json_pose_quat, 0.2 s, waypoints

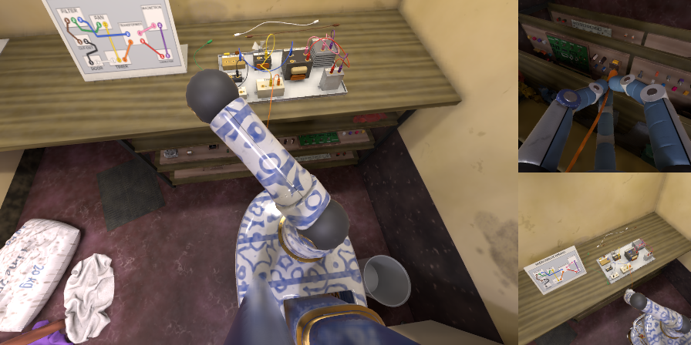R 461 52 653, 30 -44 -85, 47 84 -27, 1, tips 0 -4 148, 12 7 147, -5 5 149. Base. Head -7 66. Camera 0 144 1455, 41 -5 -91, -12 -99 0
{"arm": {"position": [0.461, 0.052, 0.653], "rotation": [0.201, 0.209, 0.938, -0.189], "gripper": 0.001, "thumb": [0.000, -0.004, 0.148], "index": [0.012, 0.007, 0.147], "middle": [-0.005, 0.005, 0.149]}, "base": [0.000, 0.000, 0.000], "head": [-0.120, 1.149]}

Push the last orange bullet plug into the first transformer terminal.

{"arm": {"position": [0.442, 0.052, 0.671], "rotation": [0.202, 0.208, 0.938, -0.189], "gripper": 0.000, "thumb": [0.000, 0.011, 0.139], "index": [-0.003, -0.002, 0.137], "middle": [0.014, -0.008, 0.136]}}
